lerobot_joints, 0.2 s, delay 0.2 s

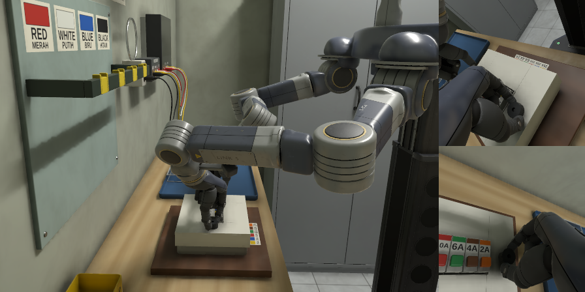R joints -2 71 -89 86 37 -104 109, 467 46 96, -1 1 -100, 90 -43 -1, 10, tips 13 29 124, 15 64 125, 6 45 62, -10 42 56, -22 41 51. L joints 47 76 -89 68 113 -92 -100, 470 219 96, 1 0 -100, 51 86 0, 10, tips 16 -30 124, 15 -65 125, 6 -45 63, -10 -42 56, -22 -42 51. Torso joints 595. Base. Camera 468 980 483, -1 -96 -26, -100 1 2
{"right_j1.pos": -2.0, "right_j2.pos": 71.2, "right_j3.pos": -88.7, "right_j4.pos": 86.2, "right_j5.pos": 36.8, "right_j6.pos": -103.7, "right_j7.pos": 109.4, "right_grip.pos": 10, "right_thumb_x.pos": 13.2, "right_thumb_y.pos": 29.4, "right_thumb_z.pos": 124.1, "right_index_x.pos": 15.2, "right_index_y.pos": 64.0, "right_index_z.pos": 124.9, "right_middle_x.pos": 6.5, "right_middle_y.pos": 45.0, "right_middle_z.pos": 62.4, "right_ring_x.pos": -10.0, "right_ring_y.pos": 42.2, "right_ring_z.pos": 56.1, "right_little_x.pos": -21.6, "right_little_y.pos": 41.4, "right_little_z.pos": 51.1, "left_j1.pos": 46.6, "left_j2.pos": 75.9, "left_j3.pos": -88.7, "left_j4.pos": 67.7, "left_j5.pos": 112.7, "left_j6.pos": -91.9, "left_j7.pos": -100.1, "left_grip.pos": 10, "left_thumb_x.pos": 15.7, "left_thumb_y.pos": -30.3, "left_thumb_z.pos": 123.8, "left_index_x.pos": 15.2, "left_index_y.pos": -65.2, "left_index_z.pos": 125.3, "left_middle_x.pos": 6.5, "left_middle_y.pos": -44.6, "left_middle_z.pos": 62.9, "left_ring_x.pos": -10.1, "left_ring_y.pos": -42.3, "left_ring_z.pos": 56.1, "left_little_x.pos": -21.8, "left_little_y.pos": -41.8, "left_little_z.pos": 51.0, "t1.pos": 595.2, "forward.pos": 0.0, "left.pos": 0.0, "turn_left.pos": 0.0}

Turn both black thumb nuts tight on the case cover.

{"right_j1.pos": -12.7, "right_j2.pos": 73.7, "right_j3.pos": -86.2, "right_j4.pos": 69.6, "right_j5.pos": 46.8, "right_j6.pos": -114.6, "right_j7.pos": 132.5, "right_grip.pos": 0, "right_thumb_x.pos": 17.8, "right_thumb_y.pos": 40.8, "right_thumb_z.pos": 121.1, "right_index_x.pos": 16.5, "right_index_y.pos": 55.6, "right_index_z.pos": 122.5, "right_middle_x.pos": 6.4, "right_middle_y.pos": 45.0, "right_middle_z.pos": 62.3, "right_ring_x.pos": -10.1, "right_ring_y.pos": 42.5, "right_ring_z.pos": 55.8, "right_little_x.pos": -21.3, "right_little_y.pos": 41.4, "right_little_z.pos": 51.1, "left_j1.pos": 35.2, "left_j2.pos": 79.1, "left_j3.pos": -91.6, "left_j4.pos": 58.0, "left_j5.pos": 111.2, "left_j6.pos": -105.5, "left_j7.pos": -125.1, "left_grip.pos": 0, "left_thumb_x.pos": 14.5, "left_thumb_y.pos": -38.4, "left_thumb_z.pos": 122.0, "left_index_x.pos": 16.9, "left_index_y.pos": -54.9, "left_index_z.pos": 122.1, "left_middle_x.pos": 6.5, "left_middle_y.pos": -44.7, "left_middle_z.pos": 62.9, "left_ring_x.pos": -10.2, "left_ring_y.pos": -42.5, "left_ring_z.pos": 55.7, "left_little_x.pos": -21.3, "left_little_y.pos": -41.4, "left_little_z.pos": 51.1, "t1.pos": 595.4, "forward.pos": 0.1, "left.pos": 0.1, "turn_left.pos": 0.0}
